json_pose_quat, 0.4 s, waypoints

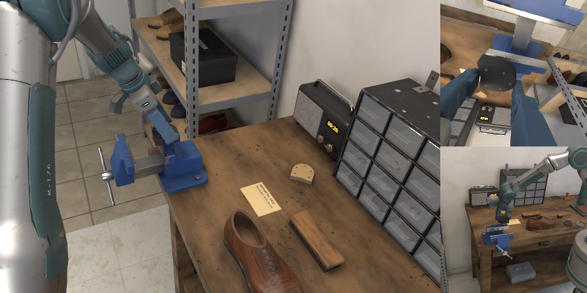R 643 159 184, 35 -29 -89, 74 67 7, 62. Camera -23 -228 731, 73 26 -63, 36 -93 4
{"arm": {"position": [0.643, 0.159, 0.184], "rotation": [0.227, 0.401, 0.885, -0.061], "gripper": 0.062}}

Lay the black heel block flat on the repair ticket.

{"arm": {"position": [0.664, 0.018, 0.152], "rotation": [0.225, 0.446, 0.863, -0.073], "gripper": 0.053}}
